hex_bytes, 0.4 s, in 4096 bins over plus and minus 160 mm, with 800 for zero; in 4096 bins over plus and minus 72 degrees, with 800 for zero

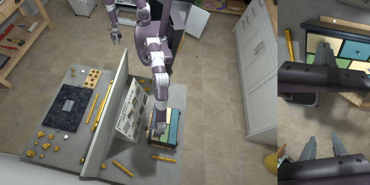R -185 1106 1174, -1 100 0, -91 -1 -41, 43. L 159 1139 293, 0 100 0, 22 0 98, 5. Base. Camera 1255, 2 87 49, 100 -3 0

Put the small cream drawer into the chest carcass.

8008008008008008008BE7FB802805800800800874800800800
